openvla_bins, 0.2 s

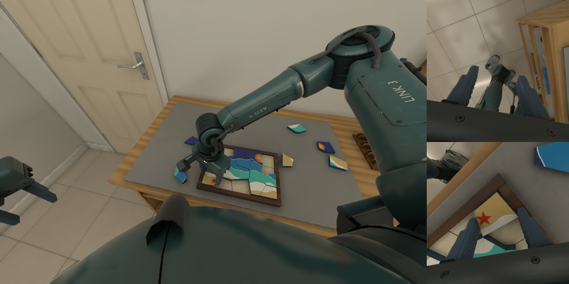R -8 112 497, 0 67 74, -76 -48 44, 56. L -400 144 325, 0 67 74, 71 -52 47, 56. Base. Head -13 48. Camera 486, 0 -67 -74

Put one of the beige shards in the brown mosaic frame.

128 128 128 128 128 128 164 128 128 128 128 128 128 129 128 128 128 128 128
